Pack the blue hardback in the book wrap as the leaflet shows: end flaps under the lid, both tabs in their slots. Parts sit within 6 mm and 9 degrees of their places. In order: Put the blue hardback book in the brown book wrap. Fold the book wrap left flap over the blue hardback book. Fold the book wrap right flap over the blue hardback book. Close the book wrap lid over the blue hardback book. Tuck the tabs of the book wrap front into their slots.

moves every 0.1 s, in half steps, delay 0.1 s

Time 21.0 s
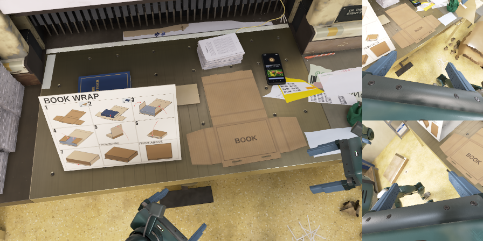C562 R580687315422563499523529593110e662703274 L499683290550564558574503433110e418699243

hold
R494496517504502502500
R487490543511502505500
R480484568519504508500
R474480585525506509500
R471476593529508510500
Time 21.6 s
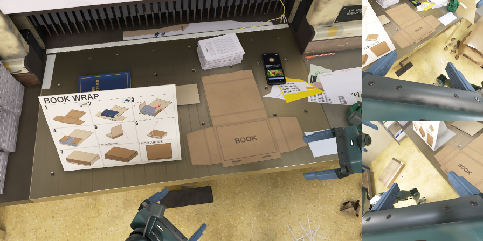C562 R577685325420559507524521595110e658704279 L499683290550564558574503433110e418699243

R468476595529508512500
R471478587527506511500
R477482574523506509500
R486486549515504506500
R493494521
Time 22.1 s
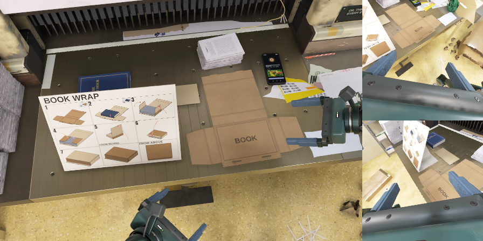C562 R570679348416548524528501596110e648705289 L499683290550564558574503433110e418699243

hold
hold
R500500498498502500494 L502502502500500500492
R500494498490514497500 L512510516496502498500
R500488496483524494490 L525518529494504497486
R500486498479528491500 L530520538494504497500
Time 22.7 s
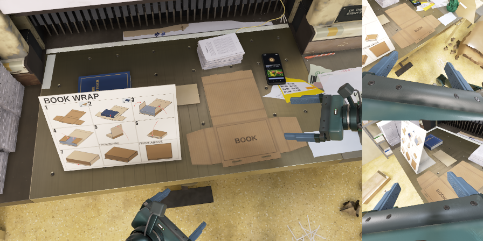C562 R570678349417549527532503595104e647704290 L500684291551564557574501433102e419700244

R500488498477530491496 L531516540495504495494
R500490498477530491500 L531514542493504495500
R502490500479530491496 L529514544493504495494
R502492502479530491500 L529510546495504495500
R500496502477530491496 L529508546495504495495
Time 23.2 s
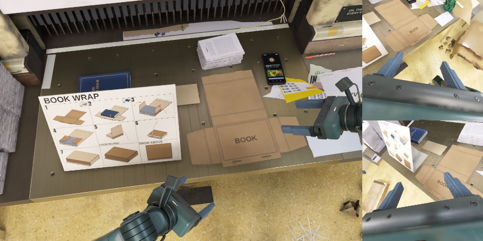C562 R570675348430561537558517580091e647696293 L508689302555566551571494430083e426704255

R502498502477528491500 L529506548493504495500
R502498504477528491497 L528504550493504495496
R501500506477530491500 L530502552495504495500
R501504508479530493500 L530500554494504497496
R503506510479530491500 L528500556493504495500
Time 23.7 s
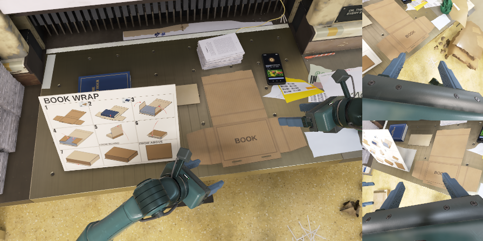C562 R570674349446575539578527556084e642688298 L516691316560567544568487428074e435705265

R503508510477528491495 L527498558493504495497
R503510512477528491500e482468512 L527496560493504495500
R503512512479530491500e491460507 L529494562493504495500
R504514515479530491500e494456503 L529494564493504495500e524490521
R504518517477530491500e487462507 L526494566495504495497e546484536
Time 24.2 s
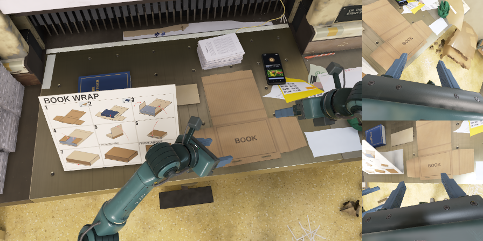C562 R571677353463586535592529526079e637680302 L524690332565567536564478426067e445702275

R504522519477530491500e483466506 L524494569493504495500
R504524521479528491497e477470509 L526494570493506495500
R503528523479528491497e475472509 L526496572495506495500
R503534525479530491500e473478509 L523498573493504495500
R505538527479528491500 L519504573493502495500
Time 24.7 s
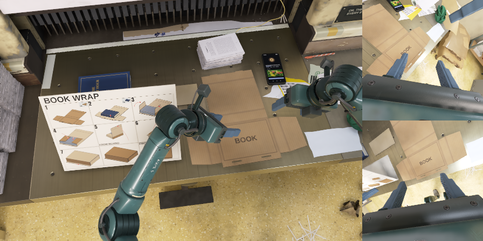C562 R572683358479595524597524494076e632671304 L531689350569566528558471424064e459696284

R505540527481524494500 L516510564495502495500
R502526516488516497500 L509508539496502498500
L504502515
hold
hold
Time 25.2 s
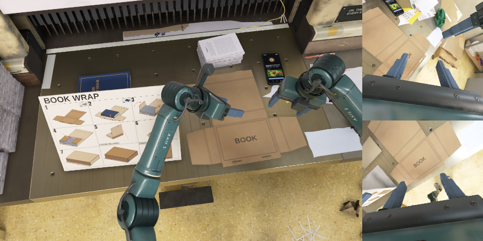C562 R573690363486598514595517473076e625670306 L535691363572566522556465425064e470689289

hold
Re509482495
R500500500e513464490
Re511460489
Re510458487
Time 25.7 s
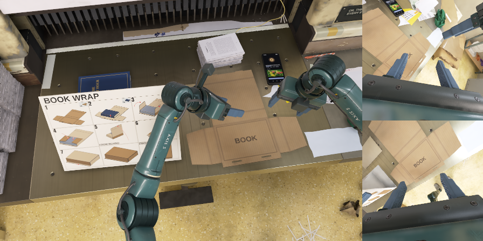C562 R572690363486598514595517474076e627666305 L535691363572566523556465425064e470689289

Re508456485
R500500500e504460486
R500500500e502458486
R500500500e500456484
Re496456483
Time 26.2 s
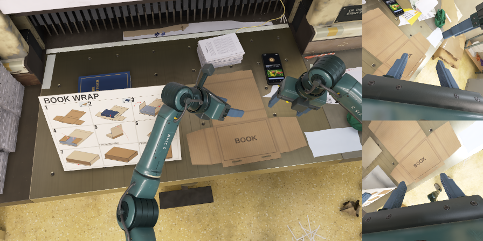C562 R573690363486598514595517474076e628655301 L535691363572566523556465425064e470689289

Re492458485
Re490458485
R502500500e488460484
Re486464486
hold
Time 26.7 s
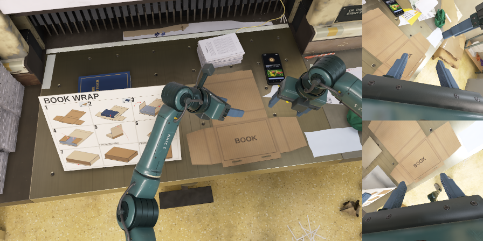C562 R573690363486598514595517474076e626644297 L535691363572566523556465425064e470689289

hold
hold
R500498500 L500496500
R500486500e498484500 L498484500e500488500
R500468500e498466500 L500468500e500472500
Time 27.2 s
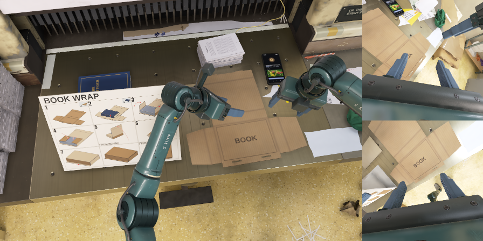C562 R573690363486598514595517474076e625641296 L535690363572566523556465425064e470688289

R500456500e498458500 L500458500e500460500
R500458498e500460500 L500458500e500458500
R500466500e502464502 L500466500e498464500
R500480500e502476502 L500482500e498480498
hold
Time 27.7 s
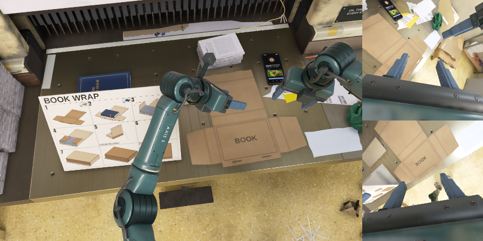C562 R573679363486598514595517474076e625632296 L535680363572566523556465425064e470679289

hold
hold
hold
hold
B502502501
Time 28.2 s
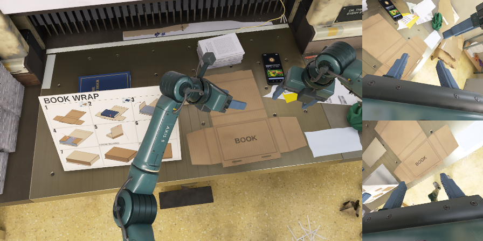C562 R573679363486598514595517474076e625631296 L535680363572566523556465425064e470678289

B507505504
B514510509
B521515513
B527521516
R498502502 B532525520
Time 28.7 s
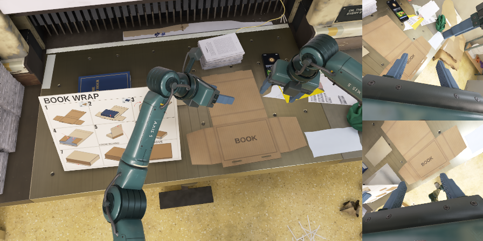C562 R562679369485598514596518477076e618631302 L524680368571566525558465426064e464678291

B537528523
B541531525
B545534527
B547537529
B549538531
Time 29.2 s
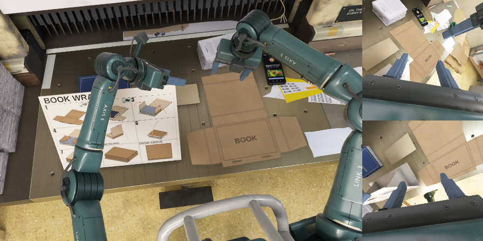C562 R527680388484598512597517486076e591631325 L489680384568566531565465432064e437678301

B550539531
B550539531
B549538530
B547536530
B544534528
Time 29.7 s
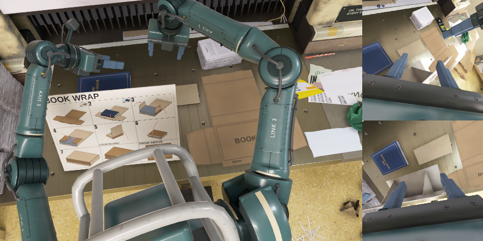C562 R480680407483598510598517497076e551631352 L443680398564566539572465440064e402678310

B541532526
B537529523
B533525520
B527520516
B521515513
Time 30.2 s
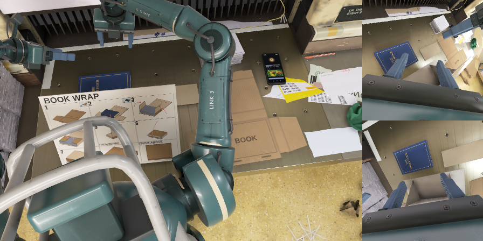C562 R443680417482598509598517506076e517631370 L407680405561566545577465447064e373678314

B514511509
B508506505
hold
hold
hold
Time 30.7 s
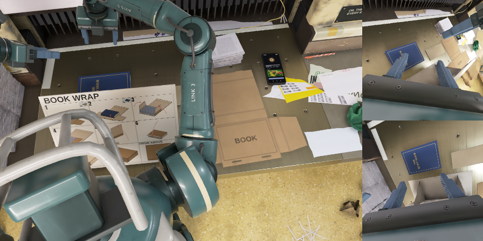C562 R434680420482598508598517508076e506631375 L398680407560566546578465449064e363678315

L500500500
hold
hold
hold
R497526501 L499526511
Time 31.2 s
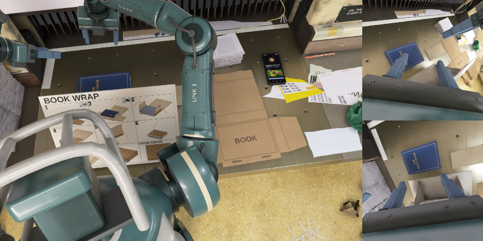C562 R434680420482598508598517508076e507631375 L399680407560566546578465449064e364678315

R495554504 L496554521
R495578509 L494580526
R495588509 L492592525
R501594507 L492598521
R504594506500502500500 L493598514
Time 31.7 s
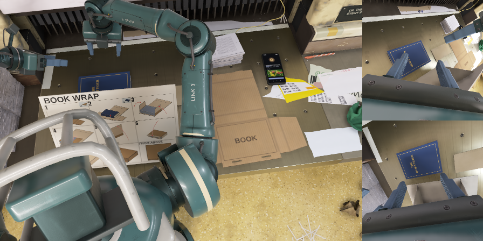C562 R433697421482598508598517508076e506636378 L397698412560566546578465448064e366684315

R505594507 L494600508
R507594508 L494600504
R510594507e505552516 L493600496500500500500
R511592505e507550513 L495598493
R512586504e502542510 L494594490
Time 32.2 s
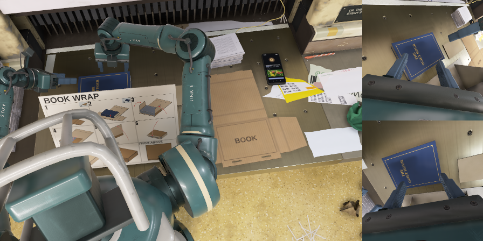C562 R435723423482598508598517507076e507648382 L396725412560566545578465448064e369695313

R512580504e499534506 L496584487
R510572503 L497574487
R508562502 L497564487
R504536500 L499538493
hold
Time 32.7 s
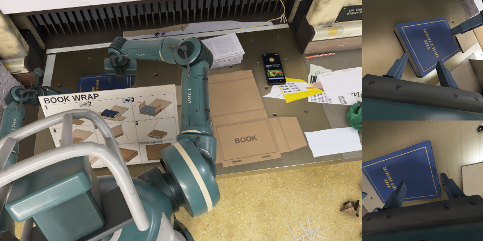C562 R438742424483598509598517507076e506658384 L395746409560566545578465448064e371704310

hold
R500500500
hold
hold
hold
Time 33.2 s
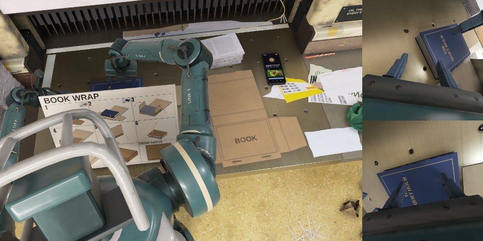C562 R437743424482598509598517507076e506659384 L395746409560566546578465448064e371705310

R501508480496504487500e482502500
R503518463493506474500e469510500
R502528465495504475500
R502532479497502485500
R497528492499502493500
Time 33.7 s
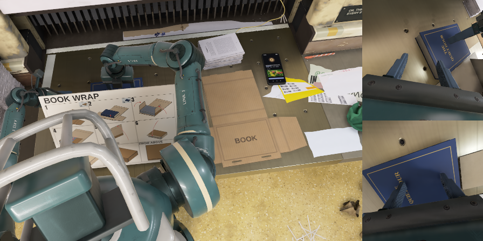C562 R438747418497600505600502504076e500661384 L395746409560566546578465448064e371705310

R490522502
R471520512
R454520524
R445520528
R446520526500502500500
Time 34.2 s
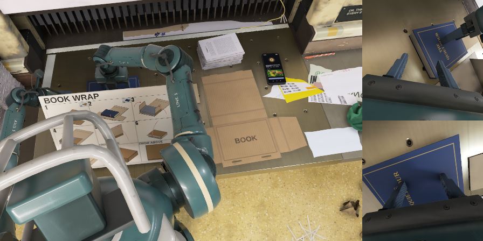C562 R431748421499600505600501503075e492664384 L395746409560566546578465448064e371705310

R459516519
R475510514
R492496507
R505480503501500503500
R528468503503502513500
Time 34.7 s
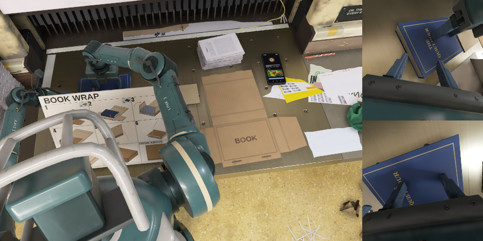C562 R424748425499600505600501502076e482669381 L395746409560566546578465448064e371705310

R550468503503506521500
R562484502502508528500
R557500502503506526500
R536504500501504516500
hold
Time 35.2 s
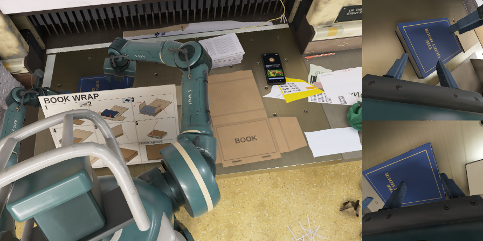C562 R437744425480598508598520497076e505663385 L395746409560566546578465448064e371705310

hold
hold
R500520500506504501500 L508520497500502500500
R501536498513508502500 L516538495
R497540496511508501500 L515542497500502500500
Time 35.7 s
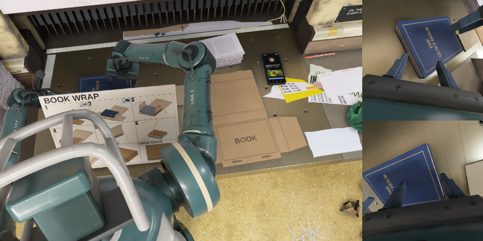C562 R437746425479597511598522496076e508663385 L396749409560566545578465447064e371705310

R494530499 L512532499
R486518497 L515518501
R483508498 L518512500
R480502499 L515506501
R477492497 L520496501499502502497
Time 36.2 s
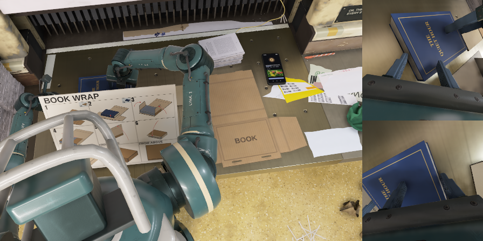C562 R436750425479597515597522493077e506665385 L399753409560565546578465448065e374707310

R479474498e487478498 L520478501
R479458496e492472498 L521462499
R481460497 L522464500
L523482498
hold
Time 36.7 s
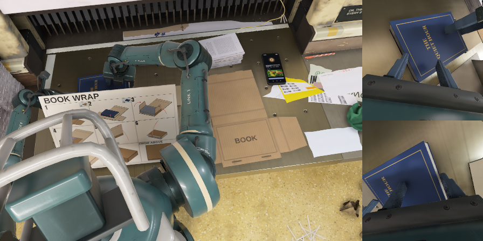C562 R435745425481597515598520494077e505661385 L400747409558567546579466449062e371707309

hold
hold
hold
R487504498
R489514499
R492514498 L504504497
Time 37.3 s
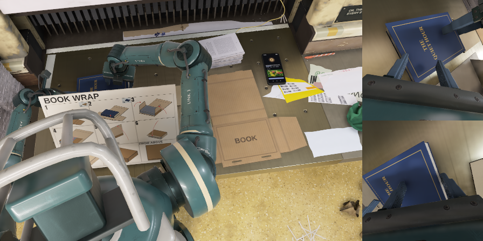C562 R435746425481597515598521494077e505661385 L400747409559567546578467448062e372707309

R494508499 L495504497497502496496
R500504500500500504500 L479508498493494492500
R509504500500500504500 L470512502489486490495
R513510502500500504500 L472526506486478488500
R508510502500500504500 L492530512486476488500
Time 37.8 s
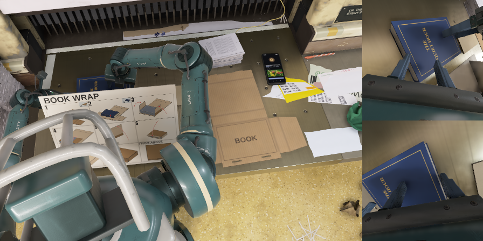C562 R435749425478596515597523494076e506663385 L397748409560566546579461453053e371706309

R504510500 L503530508488482492500
R500508500 L504522505494488495500
L501514503
R502508501 L498512499498498499497
L498512499
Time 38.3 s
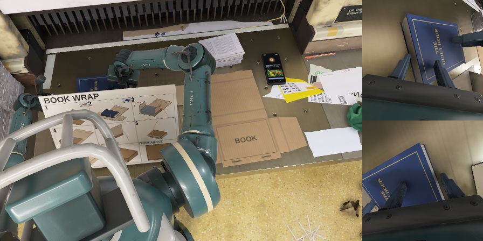C562 R436751425476596516597525494076e508664385 L396753411558565549581452468053e374706310

hold
hold
hold
R496504500499498497500 L499506497498498504500
R487500498 L503500495
R481498497 L509500496
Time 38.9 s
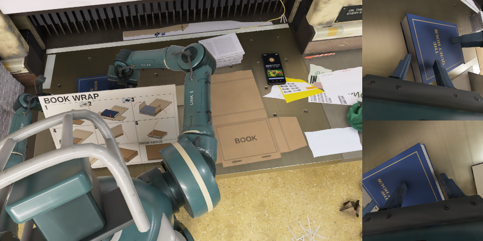C562 R436751425475596515596526494075e508664385 L396753411558565550581451469050e374707310

R481500497 L514500498
R483500498 L518500500e511508501
R477502497 L523502503
R475500496 L525500504
L528500503
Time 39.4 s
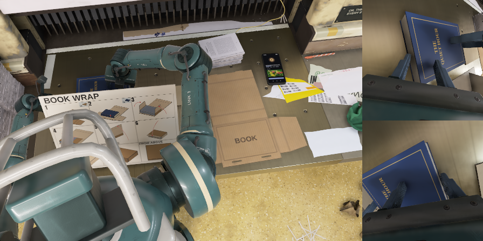C562 R434750425477596515597524494077e505664385 L397753410555566551583453471052e373709308

R475494496 L528494503
R476488494 L529488501
R478478495 L529478501
R478466495 L530466499
R478460495 L529458501
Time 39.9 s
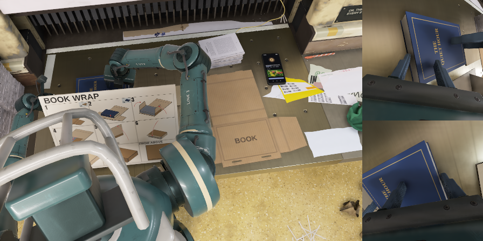C562 R434750425479597515597522495078e505664385 L397752410554568550584453473053e372709308

R478462495 L529462501
R479474496 L529472501
hold
hold
hold
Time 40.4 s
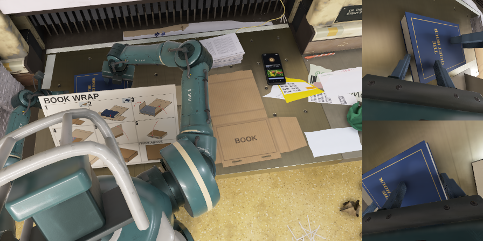C562 R434744425479597515597522495078e506661385 L397747410554568550584453473053e371708307

R469464500 L519464507
R459438506 L510436512
R454418506 L505418512
R460412504 L512412508
R465406502 L517406506
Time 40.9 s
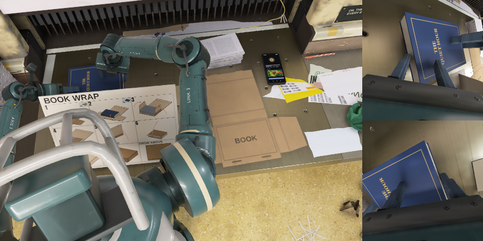C562 R430733427479597515597522495078e504658384 L393736412554568550584453473053e369703309

R471402499501498507500 L523402503
R479398494 L530398499
R485394490 L537394494505506496500
R493394487e512452486 L546394490
R500394482499498506500 L552394486
